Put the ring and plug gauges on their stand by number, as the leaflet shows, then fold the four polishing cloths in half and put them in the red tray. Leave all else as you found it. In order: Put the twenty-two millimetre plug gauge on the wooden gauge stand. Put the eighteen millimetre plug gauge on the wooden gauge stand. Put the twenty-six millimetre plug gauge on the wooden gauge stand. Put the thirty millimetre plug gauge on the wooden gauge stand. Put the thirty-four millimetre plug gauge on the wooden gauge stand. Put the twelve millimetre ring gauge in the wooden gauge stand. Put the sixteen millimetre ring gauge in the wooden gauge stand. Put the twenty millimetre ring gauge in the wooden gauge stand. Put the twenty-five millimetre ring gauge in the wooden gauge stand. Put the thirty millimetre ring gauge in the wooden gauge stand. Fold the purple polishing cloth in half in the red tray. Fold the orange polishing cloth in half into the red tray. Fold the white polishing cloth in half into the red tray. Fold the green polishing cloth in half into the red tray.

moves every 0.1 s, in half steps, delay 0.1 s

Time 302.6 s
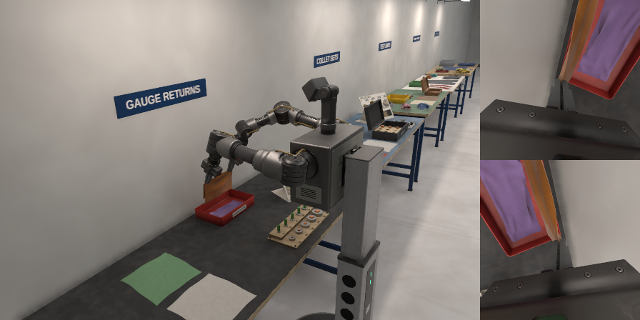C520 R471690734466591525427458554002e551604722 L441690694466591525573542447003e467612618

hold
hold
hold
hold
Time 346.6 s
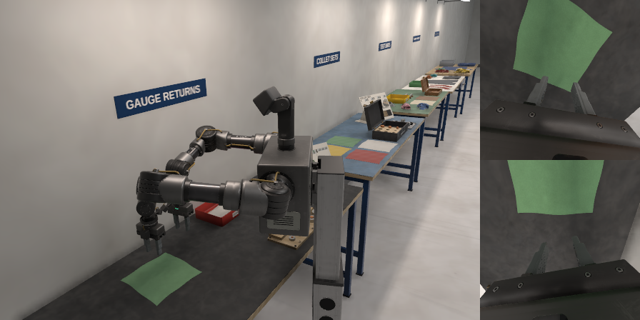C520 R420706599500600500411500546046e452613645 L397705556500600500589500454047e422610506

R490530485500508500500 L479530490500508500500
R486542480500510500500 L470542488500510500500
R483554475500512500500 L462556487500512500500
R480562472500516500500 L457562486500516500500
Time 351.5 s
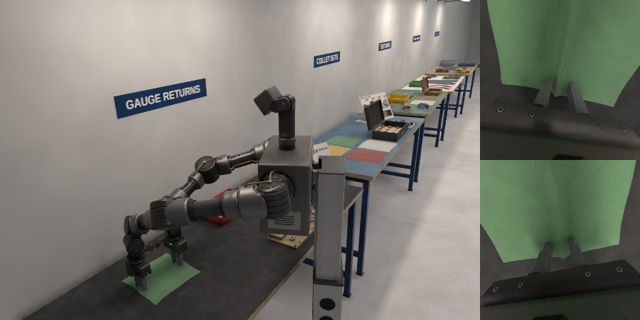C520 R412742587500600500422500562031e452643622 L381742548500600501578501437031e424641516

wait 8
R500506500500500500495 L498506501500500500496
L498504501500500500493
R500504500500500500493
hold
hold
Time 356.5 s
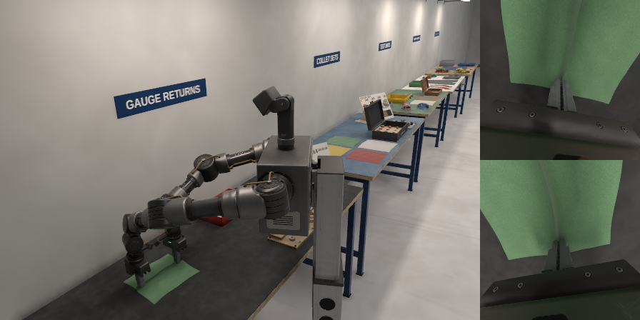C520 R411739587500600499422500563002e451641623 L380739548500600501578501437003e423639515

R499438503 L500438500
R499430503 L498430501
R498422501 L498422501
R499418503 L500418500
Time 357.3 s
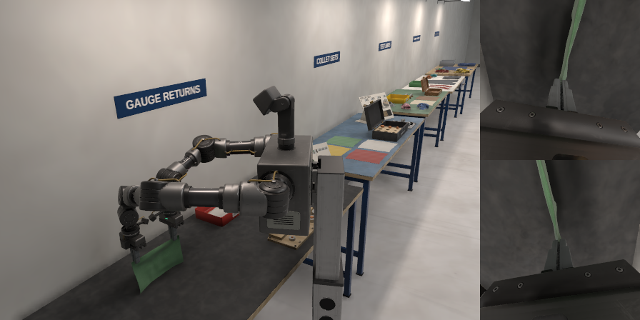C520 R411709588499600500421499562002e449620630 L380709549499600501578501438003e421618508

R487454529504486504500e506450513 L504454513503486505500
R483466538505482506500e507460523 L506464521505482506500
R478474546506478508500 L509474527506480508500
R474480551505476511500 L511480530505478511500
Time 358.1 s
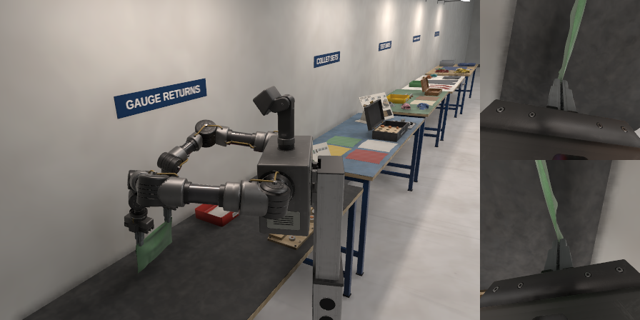C520 R402696605487599505408486537002e452605640 L383696559486599506592515463003e421611504

R473484549504476513500 L515484535504476512500
R472484547502476513500 L514484538504474512500
R472486547502474513500 L514484538502474513500
R471484546502474513500 L515484539502474513500e507484541
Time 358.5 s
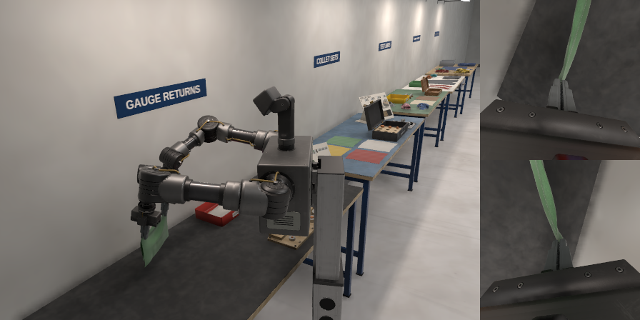C520 R396693615477597504405477519002e454602648 L386693566477597505595524481003e422609507

R471484546502474513500 L515484539502476513500e511474548
R472486543502476513500 L514486538501476511500e515468557
R475486539500478513500 L513486536501478511500e517470556
R478488531499482512500 L512488532501480511500e516478550
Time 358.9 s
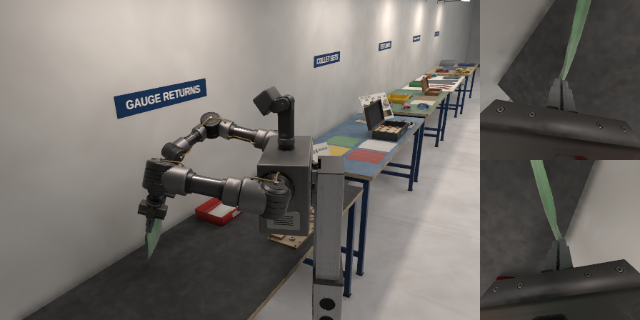C520 R390690624468595500405468501002e457600657 L389690575468595501595532499003e424605517

R481490525499484507500 L511490526500484509500
R486494516500488504500 L507494519498488505500
R492494511500492504500 L504496512499492503500e509492522
hold
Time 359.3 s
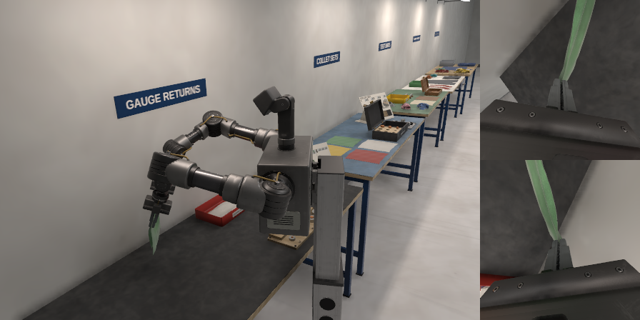C520 R386689629463593496407463492002e459599662 L391688580463593497592537509003e427602526

R498498501
hold
hold
R502500499
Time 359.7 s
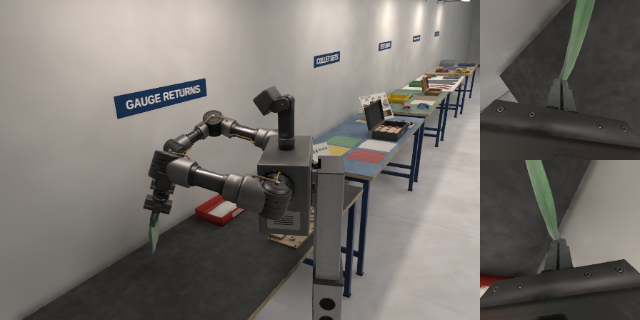C520 R386688630463593496408462491002e460599663 L391688580463593497592537509003e427601528

hold
hold
B500500497
B500500489
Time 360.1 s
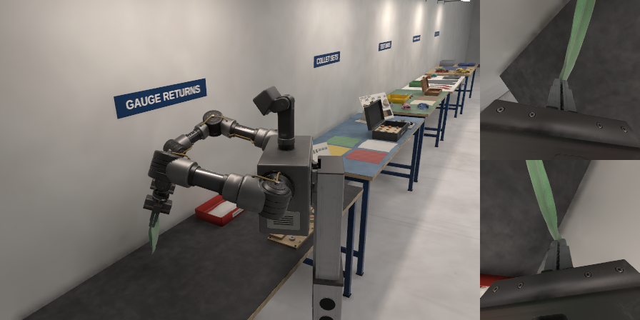C520 R386688630463593496408462491002e460599663 L391688580463593497592537509003e427601528

B500500477
R502500504 L502498504 B500500464
R504500507 L504498507 B500500453
R504500507 B500500444
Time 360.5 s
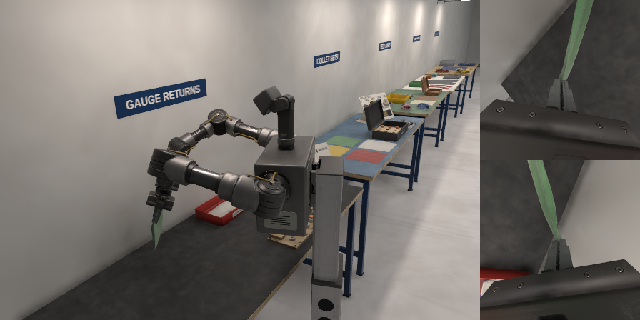C520 R392688642463593499407463498002e466599668 L393688592463593500593537502003e426601535

B500500436
L501500502 B500500430
R502498499 B500500424
B500500421
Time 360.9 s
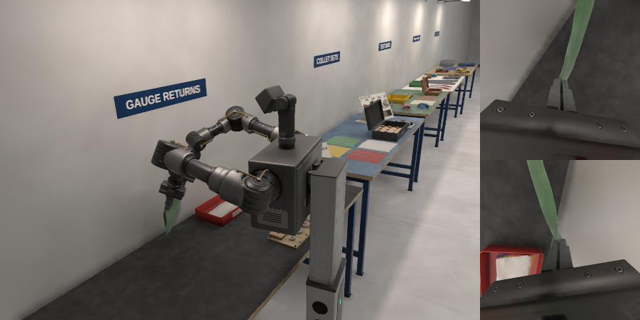C520 R411688670463593506409463516002e487599682 L402688621463593507592537484003e424601557

L503498501 B500500420
R501500502 B500500419
B500500421
B500500427
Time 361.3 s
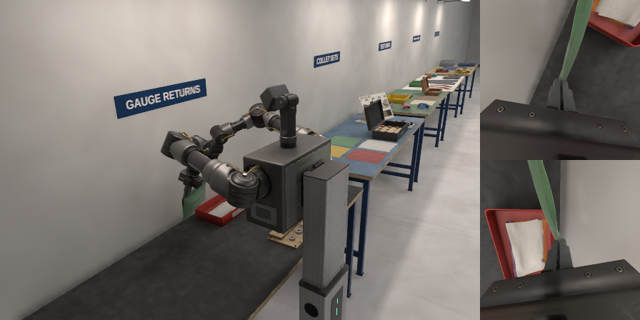C520 R441688700465593514415462537002e518599692 L421688654466593515585537463003e427601587

B500500432
B500500439
R498498496 B500500448
B500500459
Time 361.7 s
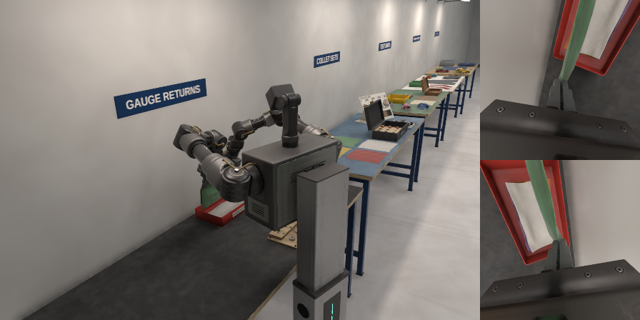C520 R470688717469593521424462552002e545599695 L441688676469593521577537448003e435601610

L496500497 B500500470
R496500497 B500500481
L496500496
R495500498 L496500496
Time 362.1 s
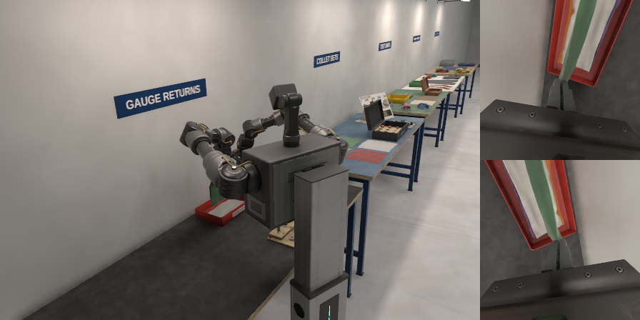C520 R482688723470593523428462558002e558599695 L451688684471593524572537442003e440601621

hold
hold
hold
hold
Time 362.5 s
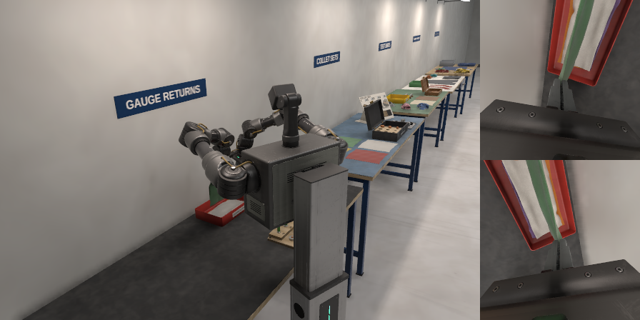C520 R481688722471593523428462558002e558599695 L450688683471593524572537442003e439601621

hold
hold
hold
hold
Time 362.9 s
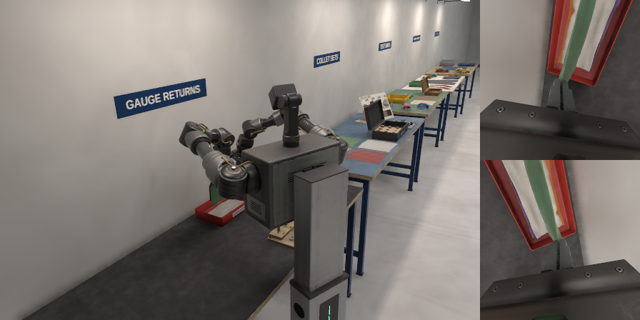C520 R482688723471593523428462558002e558599695 L450688683471593524572537442003e439601621

hold
hold
hold
hold
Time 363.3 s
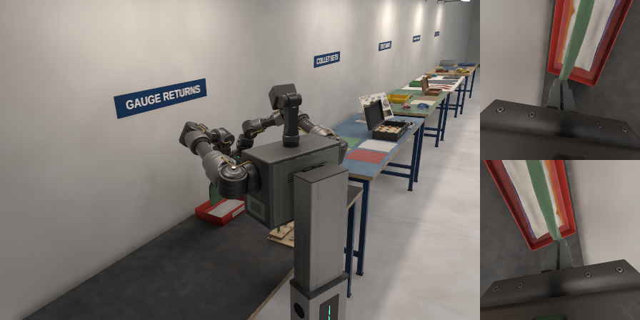C520 R482688723470593523428462558002e558599695 L450688683471593524572537442003e439601621

hold
hold
R496500502 L499502503
R493502504 L496506506
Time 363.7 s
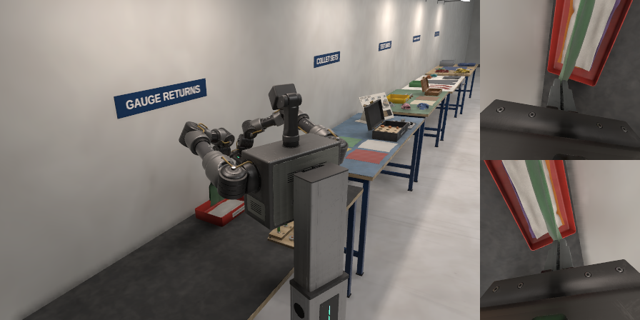C520 R481688723470593523428462558002e557599695 L450688684471593524572537442003e439601621

R488508508500498500500 L491510509501498502500
R487512513 L486512512
R482514518501498502500 L482514518501498502500
R477518520504498503500 L479518521
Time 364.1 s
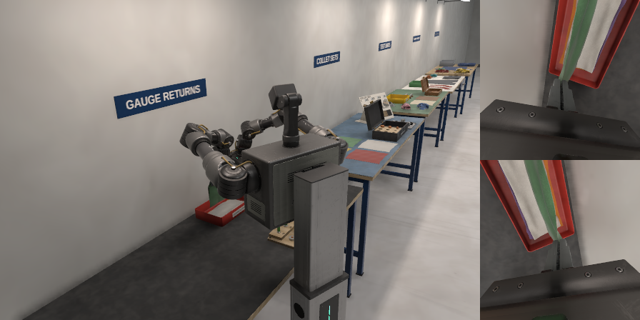C520 R479690725470593523427462557002e555601694 L448690686470592524573538443003e440603621

R472520525 L476520523502498504500
R469522529502498504500 L472522525
R468524529502498504500 L473524527504498503500
R468524529 L471524528
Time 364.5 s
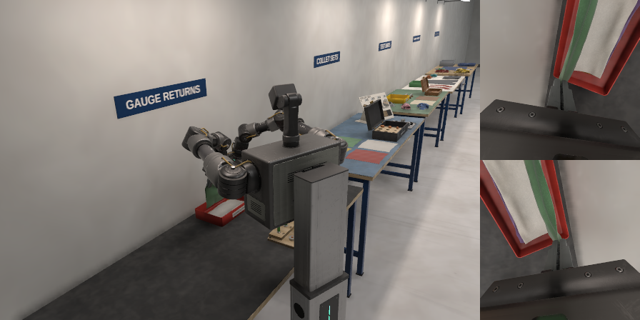C520 R473694730468592524427460556002e550607693 L443695691468592524573540444003e442607623

R468524529504498503500 L470524526502498504500
R467524528 L472524525502498504500
R474528524502498504500 L478528522
R482534518 L484532517
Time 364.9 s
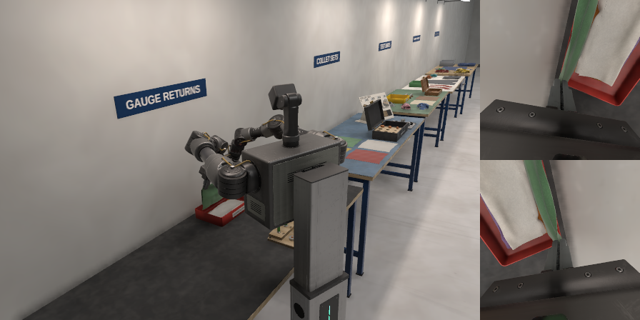C520 R466701737466591524427459554002e540617689 L436701697466591524573542446003e445614626

R493540508 L494538505
R504542498 L505544497
R514540488500500500500 L515542490
R522538482499500498500 L522536485499500498500
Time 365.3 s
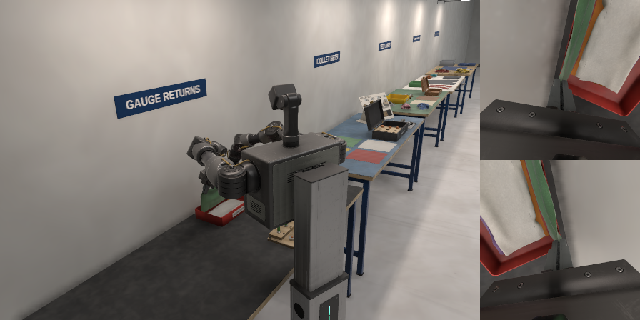C520 R465708737466591524427458554002e539623688 L436709697466591525573542446003e446619627

R526534480498500496500 L526534480e498510501
R528534480 L527534478498500496500
R528534480498500496500 L528534480498500496500
R528536480496500497500 L527536478498500496500
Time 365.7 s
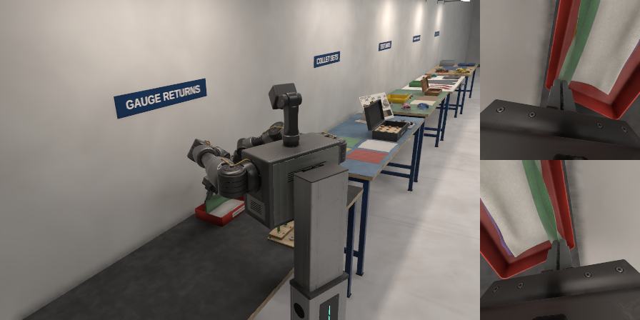C520 R471716733468592524426460554002e543625691 L441716693468592524574540446003e446623627

R526534480496500497500 L528534480496500497500
R528534480498500496500 L528534480
R527534478498500496500 L528534480498500496500
R528534480 L527534478498500496500
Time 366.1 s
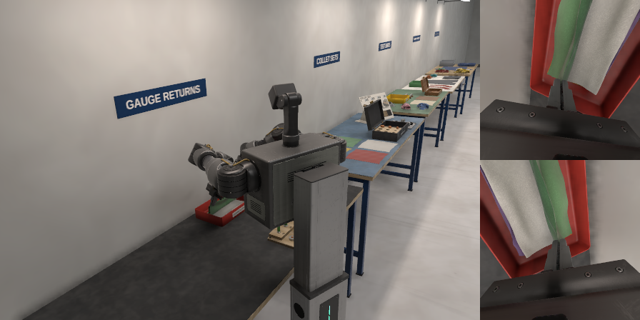C520 R476723729470593522425463555002e547627693 L447723689469593522574538445003e446627627

R526532480496500497500 L525532479498500496500
R524530481 L524532481
R522528485498500496500 L520526486499500498500
R518522487e516520505 L518522487496500497500
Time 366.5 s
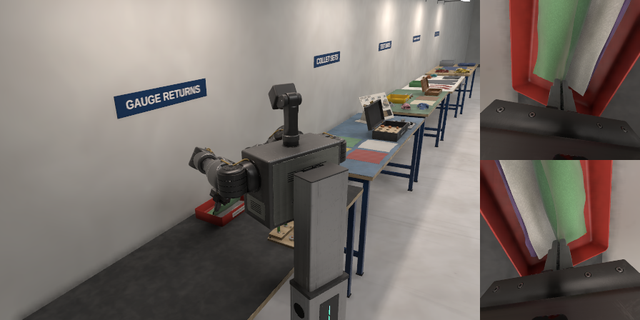C520 R482730725471594521425465555002e551630695 L452730685471593521575536445003e446632626

R511514490e518518505 L513516491
R508508494e512518505 L508510494
Re505508502
R502502499
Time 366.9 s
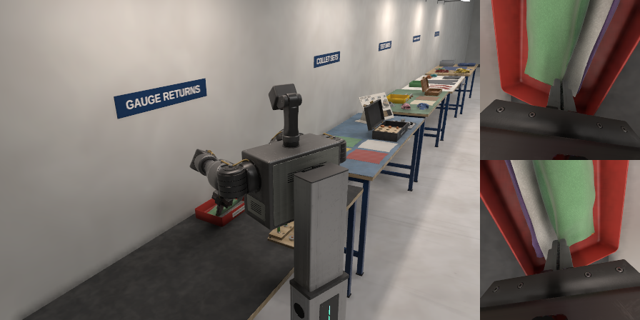C520 R484733724472594520424466555002e554634696 L455733683472594520576534444003e447634626

hold
hold
hold
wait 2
R503502496 L503502496
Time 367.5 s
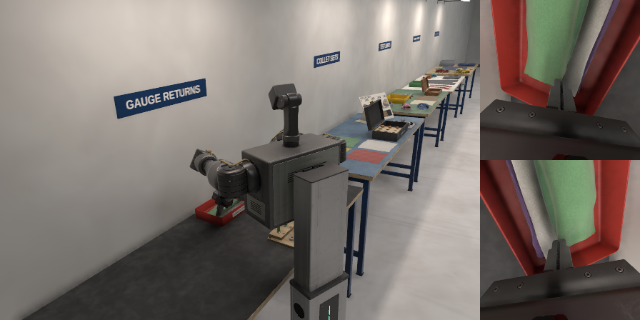C520 R484733724472594520424466555002e554634696 L455733683472594520576534444003e447634626

R505504493 L506504495
R508506494 L508506494
R509504496500500500514 L508506494500500500514
R505504497
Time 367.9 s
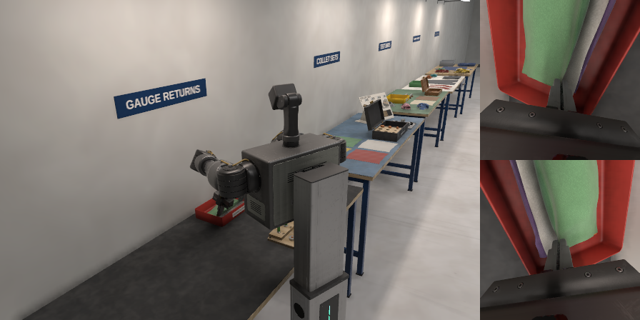C520 R485734723472594520424466555002e555635696 L456734683472594520576534444003e447635626

hold
R499500498
hold
hold
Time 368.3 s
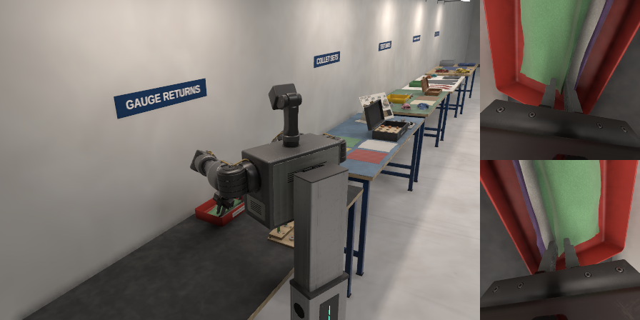C520 R486734722472594520424466555016e555635696 L456734682472594520576534444017e447635626

L502498499
R502492499499500498500 L502492499
R504484498 L504486498499500498500
R506474495496500497500 L506474495498500496500e493472499
R510464493496500496500 L507462492497500495500
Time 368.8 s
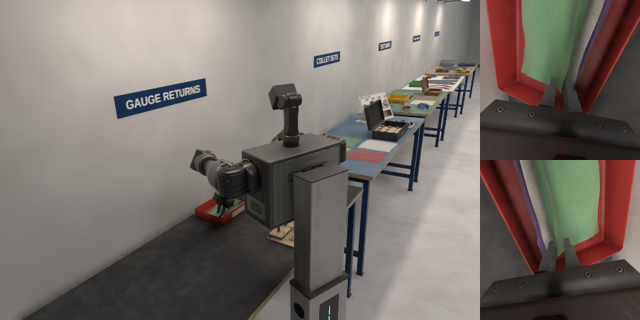C520 R486733722473594520424466555016e556634696 L457733682473594520576534444017e447634626

R511450490495500494500 L511448490495500494500
R514440488496500491500 L514440488494500492500
R517428485496500493500 L518430487495500494500
R522420482497500495540 L521422483496500496540
